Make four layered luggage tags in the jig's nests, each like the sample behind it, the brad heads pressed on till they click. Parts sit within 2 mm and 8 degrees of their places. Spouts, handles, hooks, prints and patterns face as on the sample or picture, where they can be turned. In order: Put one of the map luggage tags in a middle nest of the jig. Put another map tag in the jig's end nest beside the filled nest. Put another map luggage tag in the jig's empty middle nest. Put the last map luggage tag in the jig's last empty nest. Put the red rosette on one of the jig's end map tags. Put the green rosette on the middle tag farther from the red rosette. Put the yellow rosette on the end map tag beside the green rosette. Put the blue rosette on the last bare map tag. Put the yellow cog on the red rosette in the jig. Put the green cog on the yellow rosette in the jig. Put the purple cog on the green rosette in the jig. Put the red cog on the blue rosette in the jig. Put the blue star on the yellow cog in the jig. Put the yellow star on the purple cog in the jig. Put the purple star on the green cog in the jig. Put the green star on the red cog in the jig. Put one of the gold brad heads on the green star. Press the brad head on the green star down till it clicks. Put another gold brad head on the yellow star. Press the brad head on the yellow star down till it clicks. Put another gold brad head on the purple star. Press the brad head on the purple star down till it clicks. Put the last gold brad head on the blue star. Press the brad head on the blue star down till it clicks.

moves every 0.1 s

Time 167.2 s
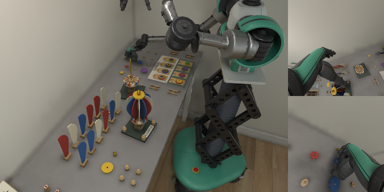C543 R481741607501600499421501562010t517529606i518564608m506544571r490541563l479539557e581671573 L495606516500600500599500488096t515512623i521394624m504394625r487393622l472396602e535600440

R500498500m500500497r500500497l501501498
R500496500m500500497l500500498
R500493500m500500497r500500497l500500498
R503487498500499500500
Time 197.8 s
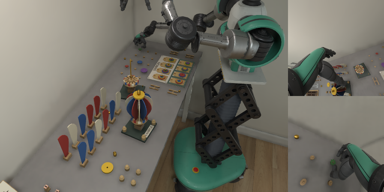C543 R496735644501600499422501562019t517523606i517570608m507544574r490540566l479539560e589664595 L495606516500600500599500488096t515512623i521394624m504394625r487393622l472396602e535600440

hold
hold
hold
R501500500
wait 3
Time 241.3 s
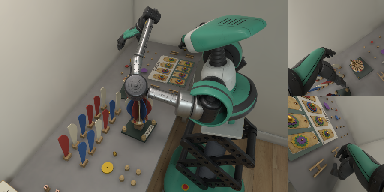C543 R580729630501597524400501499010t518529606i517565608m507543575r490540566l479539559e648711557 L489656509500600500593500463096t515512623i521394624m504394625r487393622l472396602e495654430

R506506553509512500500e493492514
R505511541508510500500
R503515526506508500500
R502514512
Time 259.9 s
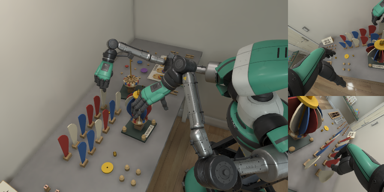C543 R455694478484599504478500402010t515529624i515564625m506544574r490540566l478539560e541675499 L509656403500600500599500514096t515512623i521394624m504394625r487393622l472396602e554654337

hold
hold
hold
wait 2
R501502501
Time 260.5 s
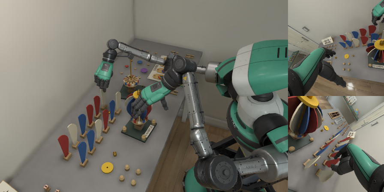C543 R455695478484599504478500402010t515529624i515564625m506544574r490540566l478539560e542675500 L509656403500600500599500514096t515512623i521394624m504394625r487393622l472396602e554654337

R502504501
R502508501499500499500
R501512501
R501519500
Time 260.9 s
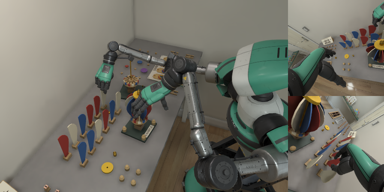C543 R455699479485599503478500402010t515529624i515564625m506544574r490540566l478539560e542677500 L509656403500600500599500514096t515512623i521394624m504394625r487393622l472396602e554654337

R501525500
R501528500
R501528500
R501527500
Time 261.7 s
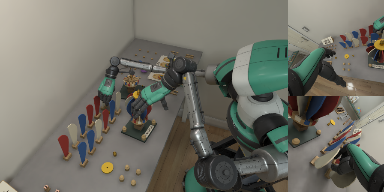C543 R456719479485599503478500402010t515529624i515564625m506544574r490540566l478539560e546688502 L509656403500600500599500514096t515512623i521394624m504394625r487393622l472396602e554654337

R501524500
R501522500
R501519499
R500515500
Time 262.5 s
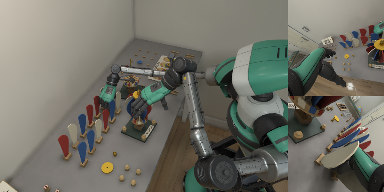C543 R456732478485599503478500402010t515529624i515564625m506544574r490540566l478539560e547693501 L509656403500600500599500514096t515512623i521394624m504394625r487393622l472396602e554654337

hold
hold
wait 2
R499503500
R498507500501500501500
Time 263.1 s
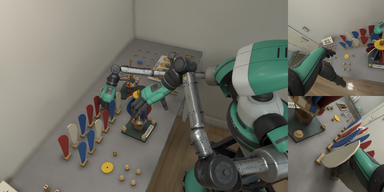C543 R456733479485599503478500402010t515529624i515564625m506544574r490540566l478539560e547693501 L509656403500600500599500514096t515512623i521394624m504394625r487393622l472396602e554654337

R498511500
R499511500
R500510500
R500507500t500503500i500497500
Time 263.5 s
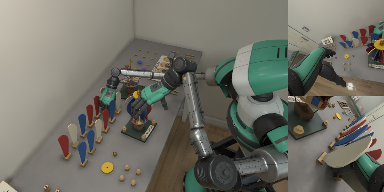C543 R455737479484599504478501402009t515529624i515564625m506544574r490540566l478539560e547694500 L509656403500600500599500514096t515512623i521394624m504394625r487393622l472396602e554654337

R500504500t500505500i500495500
R500502500i500495500
Rt500504500i501494500
Rt500504500i501494500
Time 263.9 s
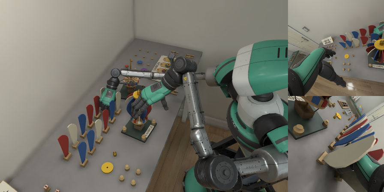C543 R455737478484599504478500402003t515534625i516560626m506544574r490540566l478539560e547694500 L509656403500600500599500514096t515512623i521394624m504394625r487393622l472396602e554654337

Rt500501500i501497499
Rt500505498i501494497m500500499r500500499l501500499
Rt501509497i502490496m500500497r500500497l501500497
Ri501491497
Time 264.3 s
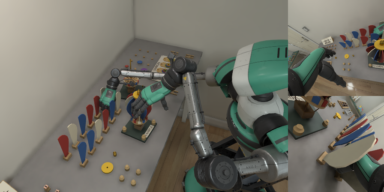C543 R455738478484599504478500402001t515535624i516558625m506544572r490540564l479539558e547694500 L509656403500600500599500514096t515512623i521394624m504394625r487393622l472396602e554654337

Rm500500497r500500497l501500497
Rm500500497r500500497l501500497
Rm500500497r500500497
R500500500m500500497r500500497l500500498
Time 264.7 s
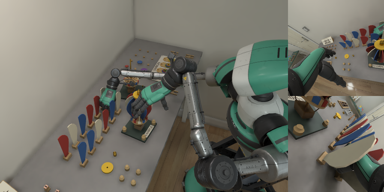C543 R455738478484599504478500402001t515535624i516558625m506544569r490540561l479539555e547694500 L509656403500600500599500514096t515512623i521394624m504394625r487393622l472396602e554654337

R500498500
R500495500m500500497r500501497l500500498
R500492500t501506498i501495498m500500497l500501498
R500489500t501504499i501497499r499502499l500501499e499493503
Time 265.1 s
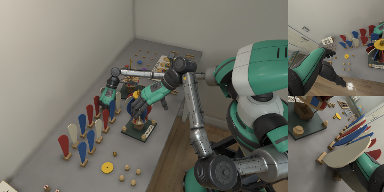C543 R455736478484599504478501402001t515535624i516558625m507544566r491540558l479539553e547694500 L509656403500600500599500514096t515512623i521394624m504394625r487393622l472396602e554654337

R500485500m500500501r499501501l500501501e499492504
R500479500t500504499i500496499r500501502
R500475499m500500502l500500502
R499471499
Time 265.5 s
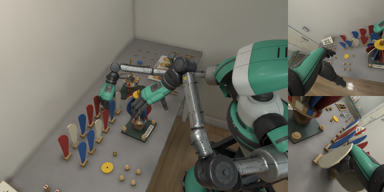C543 R455727478484599504478501402002t516534624i516559625m507544567r490542560l478540554e547691501 L509656403500600500599500514096t515512623i521394624m504394625r487393622l472396602e554654337

R500470500
R500468500
R500467500
R499467500
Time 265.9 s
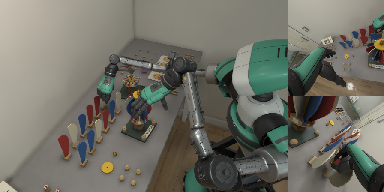C543 R455714478484599504478501402002t515534624i516559625m507544567r490542560l478540555e545686501 L509656403500600500599500514096t515512623i521394624m504394625r487393622l472396602e554654337

R500467500
R500468500
R500468500
R499470500
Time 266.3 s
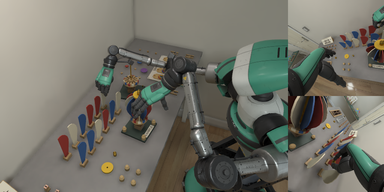C543 R455702478484599504478500402002t515534624i516559625m507544567r490542560l478540555e543680500 L509656403500600500599500514096t515512623i521394624m504394625r487393622l472396602e554654337

R499472500
R506474505499501500500
R517474516498502500500
R529480527495503500500
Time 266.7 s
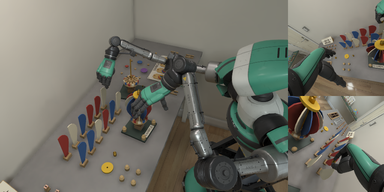C543 R459691482484599503476499403002t515534624i516559625m507544567r490542560l478540555e543676502 L509656403500600500599500514096t515512623i521394624m504394625r487393622l472396602e554654337

R540491534492505500500e533519546
R547504535489505500500
R550514532486505500500t501506498i501494498
R547519526486504500500t501507498m500500499r500500499l501500499e560517546
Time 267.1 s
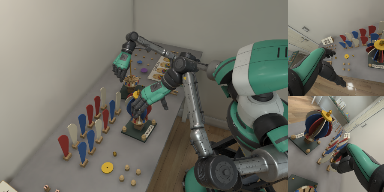C543 R475692493482598491471486406002t516535624i516558625m507544567r490542560l478540555e561686521 L509656403500600500599500514096t515512623i521394624m504394625r487393622l472396602e554654337

R539518520488504500500t501508498i501493498m500500498r500500498l500501498
R533516515490503500500i501492498m500500497
R531515513490503500500r499501498l500501498e542509517
R532515515491503501500m500501498e538525506
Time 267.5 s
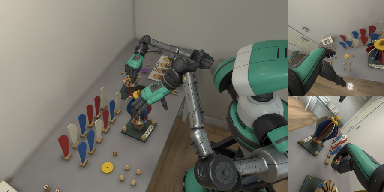C543 R491699500479595476466470411001t516535624i516558625m507544564r490542557l478541552e581688533 L509656403500600500599500514096t515512623i521394624m504394625r487393622l472396602e554654337

R534516519492504501500t500508497r500501498e535536497
R537518522494504501500i501492497l500500499
R543519526496503500500t500503499m500500499
R547520529498503500500t499495502i499504502m500499505r500498504l501499504e540528491
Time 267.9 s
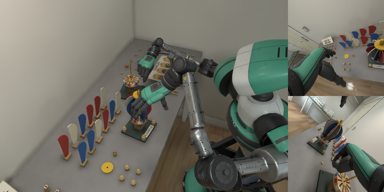C543 R506706508476592470463463415000t516540623i517552624m507545563r490543556l478541551e596702531 L509656403500600500599500514096t515512623i521394624m504394625r487393622l472396602e554654337

R535514522500502499500t499499502i499501502m499499511r500497510l501498509e530516495
R516507510t499501501i500499501
Rt500504500i501496500l500499504
Rt500505500
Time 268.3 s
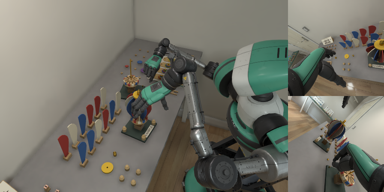C543 R513709512476593471461463415000t515540624i517553626m506544574r490540566l479539560e604707529 L509656403500600500599500514096t515512623i521394624m504394625r487393622l472396602e554654337

R500500500500500500500t500501500i500499500
R501499500t500495501i499507501
Rt500482503i498521503
Rt500469502i498536501
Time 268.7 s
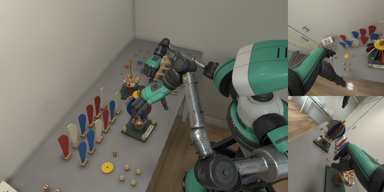C543 R513708512476593471461463415011t515528627i515566628m506544574r490540566l478539560e604707529 L509656403500600500599500514096t515512623i521394624m504394625r487393622l472396602e554654337

Rt501463499i499545496
Rt500466496
hold
Rt500489497i501510497
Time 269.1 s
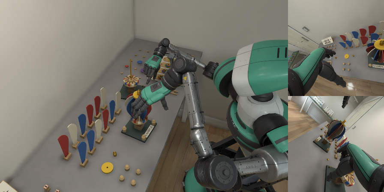C543 R513708512476593471461463415065t515492624i515599626m506544574r490540566l478539560e604707529 L509656403500600500599500514096t515512623i521394624m504394625r487393622l472396602e554654337

Ri500507498
Rt500504501i500501500
R499501498502501502500t500510501i500493501
R496504495505503503500t500514501i500488501
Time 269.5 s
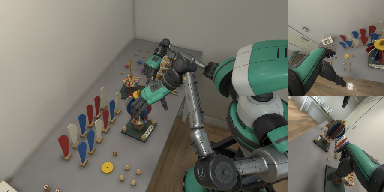C543 R513709512474593473461464415060t515496624i515598626m506544574r490540566l478539560e604707529 L509656403500600500599500514096t515512623i521394624m504394625r487393622l472396602e554654337

R492508490509506505500t500512497i500488497
R488512485512508507500t500511491i500490491
R484515480513509509500t500512483i500489484
R481518477514509509500t501509486i501489486
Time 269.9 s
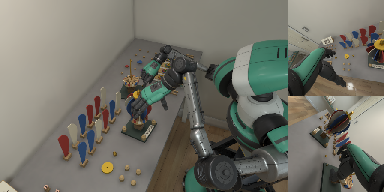C543 R506714506464593492454474415034t516513612i515580612m506544574r490540566l478539560e607709527 L509656403500600500599500514096t515512623i521394624m504394625r487393622l472396602e554654337

R479520476514509508500t500510491i501490492
R478521475514509508500t501511497i501490498
R477522475514509507500t501510499i501494499
R478523475515509507500t501502500i501495500
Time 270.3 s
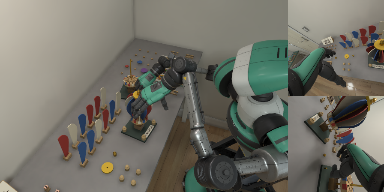C543 R497723498456588516445487417017t517525607i517570608m506544574r490540566l478539560e607710527 L509656403500600500599500514096t515512623i521394624m504394625r487393622l472396602e554654337

R480523477515509507500t500499500
R483523479515509507500
R488520484513507506500t500503500i500499500
R493516490511506505500t500500499i500498499
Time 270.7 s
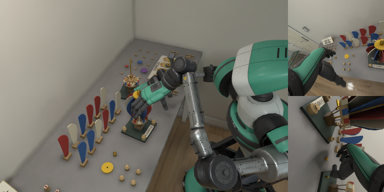C543 R490731492452579538437499423016t517525607i517568608m506544574r490540566l478539560e602710527 L509656403500600500599500514096t515512623i521394624m504394625r487393622l472396602e554654337

R497512495506504503500t500503499i500496498m501499498r500501498l500500498
R499509498i500499500m500499500r500501500l501500500
R500506500t500501500i500499500
Ri500502501m500500501r500500501l500500501
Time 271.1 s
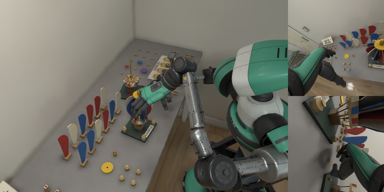C543 R489735491452577542434500424013t517527606i518566607m506543574r490541566l479539559e601712525 L509656403500600500599500514096t515512623i521394624m504394625r487393622l472396602e554654337

R500501500t501500500
hold
Rt500501501
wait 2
R501501500501500500500
R501502500501501500500
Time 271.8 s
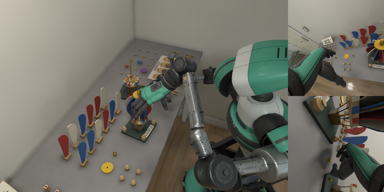C543 R489735491452577542434501424013t517527607i518567608m506543574r490541566l478539560e602712525 L509656403500600500599500514096t515512623i521394624m504394625r487393622l472396602e554654337

R501504500500502500500
R501505501500502500500
R501508500500502500500
R501508500
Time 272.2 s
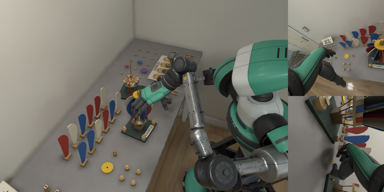C543 R490737491453577544432501426013t517527607i518567608m506543574r490541566l478539560e602714524 L509656403500600500599500514096t515512623i521394624m504394625r487393622l472396602e554654337

R501508500500502500500
R501507501
R501506500
R500504500t500503500i500497500
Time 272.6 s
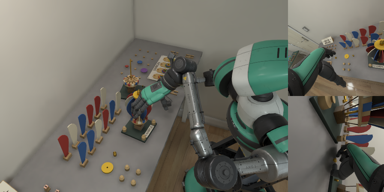C543 R490741491454577545431501427013t517527607i518567608m506543574r490541566l478539560e603715523 L509656403500600500599500514096t515512623i521394624m504394625r487393622l472396602e554654337

R500502500t500505500i500495500
Ri500495500
Ri500495500
R500500500i501495500
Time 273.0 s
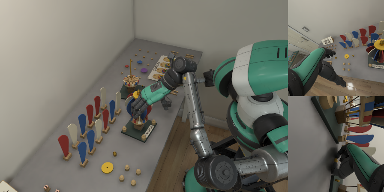C543 R490741491454577545431501427005t517532607i518562608m506543574r490541566l478539560e603715523 L509656403500600500599500514096t515512623i521394624m504394625r487393622l472396602e554654337

Rt501501500i501495500
Rt501503500i501495500
Ri500495500
Rt500501498i500498498
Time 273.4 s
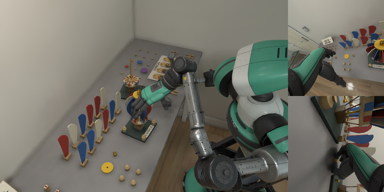C543 R490741491454577545431501427002t518533607i519557609m506543574r490541566l478539560e603715522 L509656403500600500599500514096t515512623i521394624m504394625r487393622l472396602e554654337

Rt500503497i500496497m500500498r500500498l501500498
Rt500504497i501496497m500500497r500500497
Rt500502499i500498499m500500497l501500497
Rt500501500m500500497r500500497
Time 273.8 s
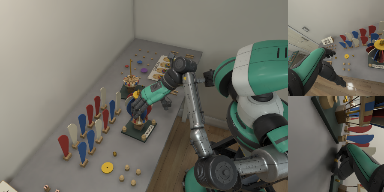C543 R490741491454577545431501427001t518534606i518557608m506543571r490540563l479539557e603715523 L509656403500600500599500514096t515512623i521394624m504394625r487393622l472396602e554654337

Rm500500497r500500497l500500498
R500499500m500500497l500501498
R500498500t500500499m500501498r500501498
R500495500
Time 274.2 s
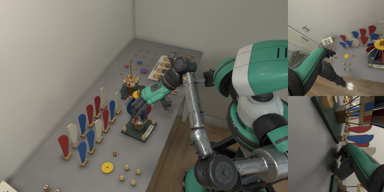C543 R490741491454577545431501427001t518534606i518557608m506543568r490540561l479540555e603715523 L509656403500600500599500514096t515512623i521394624m504394625r487393622l472396602e554654337

R500493500
R501491501499500499500t500502500i501496499
R503491502496500496500
R506492504493500492500
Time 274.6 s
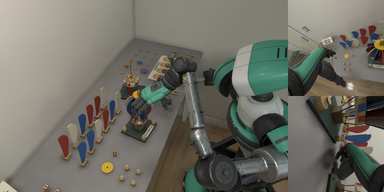C543 R491738492456579543431501427002t517533607i519557608m506544567r491541560l479540555e602714524 L509656403500600500599500514096t515512623i521394624m504394625r487393622l472396602e554654337

R510493507490500488500
R514494510489501486500
R518496512488501486500
R521498513488500486500i500497498l500501499
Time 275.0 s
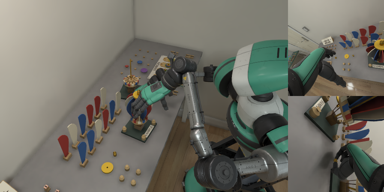C543 R497736495470591530431501428002t517533607i519557608m506544567r491541560l479540555e603710527 L509656403500600500599500514096t515512623i521394624m504394625r487393622l472396602e554654337

R523498514488500486500t500503498m500500499
R523498514488500486500t501504498i501496497r499501499
R523499514487500486500i501495497m500500498r499501498l500500498
R523500514487500486500t500505498i501494497m500500497
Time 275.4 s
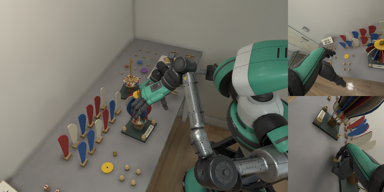C543 R507736499488598513431501427002t518534606i519557608m506544566r490542559l478541553e606709528 L509656403500600500599500514096t515512623i521394624m504394625r487393622l472396602e554654337

R523501514488500486500r500501498l500501498
R522502514488500486500t500506497i501494496m500501498r500501498
R521503513488500485500
R518505511488500485500
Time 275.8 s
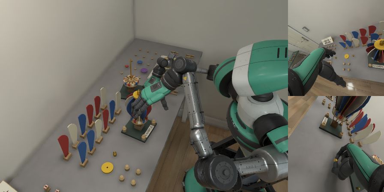C543 R517737504507600494432501427002t517534606i518557608m506545563r490543556l478542551e609709527 L509656403500600500599500514096t515512623i521394624m504394625r487393622l472396602e554654337

R514506510488500486500t501504498i501494497
R509508507489500488500t501503499i501495497
R505508505491500490500t500501499i500497498m500500501
R502508502495500493500i501497498m500499502r500499501l501499501
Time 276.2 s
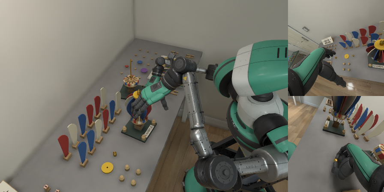C543 R522739506523595479432500427002t518534606i518557608m506545563r490543556l478542551e606709528 L509656403500600500599500514096t515512623i521394624m504394625r487393622l472396602e554654337

R501507501498500496500m500499503r500499502l501499502
R500505500t500501500r500499502
R500503500
R500502500
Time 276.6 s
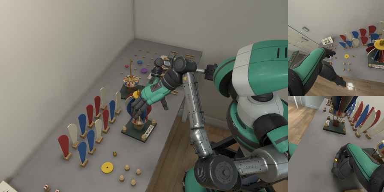C543 R522742506526594477432501427002t518534606i519557608m506544566r490542558l479541553e605709528 L509656403500600500599500514096t515512623i521394624m504394625r487393622l472396602e554654337

hold
hold
hold
Ri500498499
Rt500500499i500499500
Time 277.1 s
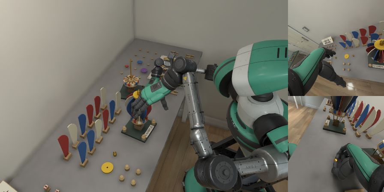C543 R522742506526594477432501427002t518534607i519557608m506544566r490542559l479541553e605709527 L509656403500600500599500514096t515512623i521394624m504394625r487393622l472396602e554654337

Rt500499500i500501500
Rt500498500i500502500
Rt500497500i500503499
Rt500497500i500503500
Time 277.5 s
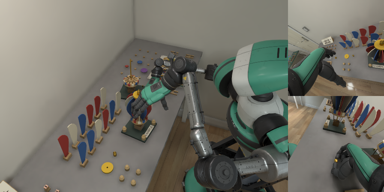C543 R522742506526594477432501427006t518531606i519560608m506544566r490542559l479541553e605709528 L509656403500600500599500514096t515512623i521394624m504394625r487393622l472396602e554654337

Ri499504500m500500502r500500502l500500502
Rt500501500m500499505r500498503
Rt500501500m500500506r500498504
Rm500500505r500498503l500500502
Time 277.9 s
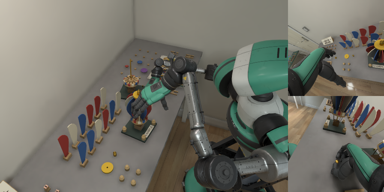C543 R522742506526594477432501427008t518531606i518563608m506544572r490540562l478541555e605709528 L509656403500600500599500514096t515512623i521394624m504394625r487393622l472396602e554654337

Rm500500502r500500502
Rm500500502r500500502l500500502
Rr500500502
Rr500500502l500500501
R501499500
R501497500r500501501l501498502
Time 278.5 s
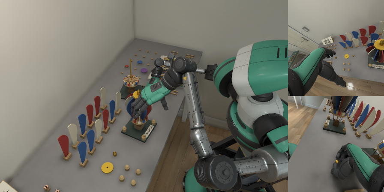C543 R522742506526594477432501427008t518530606i518563608m506544574r490540566l478541558e606709528 L509656403500600500599500514096t515512623i521394624m504394625r487393622l472396602e554654337

R500494500
R500492500500500501500t500499500i500501500
R500492500502502503500
R501494499505503505500t500499500
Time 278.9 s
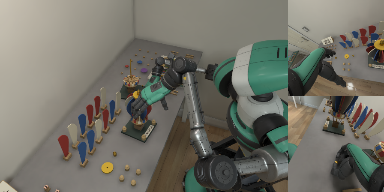C543 R522739506523595478431501428009t518530606i518564608m506544574r490540566l479539559e606709528 L509656403500600500599500514096t515512623i521394624m504394625r487393622l472396602e554654337

R501493499508505508500
R502492499510507510500
R502491499511508511500
R502491499511507511500
